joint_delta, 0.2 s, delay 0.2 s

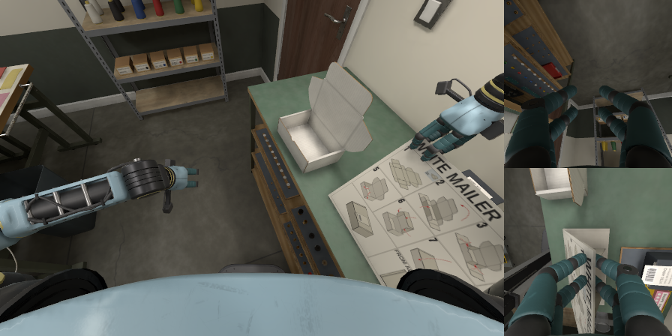R joints 65 88 -54 106 100 -101 92, 393 -412 1101, -4 13 -99, 31 -94 -14, 0, tips 19 -9 131, 19 7 132, -19 8 132, -19 -8 131. L joints 34 69 -64 136 30 -72 -22, 413 217 929, 50 -2 -86, 4 100 0, 30, tips 18 23 131, 19 -23 131, -19 -23 131, -19 23 131. Torso joints 770. Base. Head 0 58. Camera 121 -1 1456, 53 0 -85, 0 -100 0

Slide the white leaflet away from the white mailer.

R492550496533522519488500t500512494i500481489m500482490r500520490 L499501500502499500501499t500500500i500500500m500500500r500500500 B500500500 E500500
